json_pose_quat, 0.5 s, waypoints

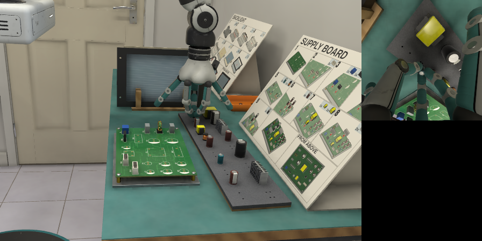R 572 -11 43, 0 0 -100, -12 -99 0, 6, tips 0 -11 146, 105 -34 136, 7 9 146, -7 9 146, -103 -34 137. Base. Camera 366 -926 376, 17 92 -36, 99 -16 7
{"arm": {"position": [0.572, -0.011, 0.043], "rotation": [0.001, -0.998, 0.060, 0.002], "gripper": 0.006, "thumb": [0.000, -0.011, 0.146], "index": [0.105, -0.034, 0.136], "middle": [0.007, 0.009, 0.146], "ring": [-0.007, 0.009, 0.146], "little": [-0.103, -0.034, 0.137]}, "base": [0.000, 0.000, 0.000]}

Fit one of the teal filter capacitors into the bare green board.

{"arm": {"position": [0.534, -0.090, 0.071], "rotation": [-0.002, -0.998, 0.068, -0.002], "gripper": 0.000, "thumb": [0.000, 0.008, 0.133], "index": [0.094, -0.030, 0.143], "middle": [-0.005, -0.006, 0.134], "ring": [0.004, -0.005, 0.135], "little": [-0.094, -0.030, 0.143]}}
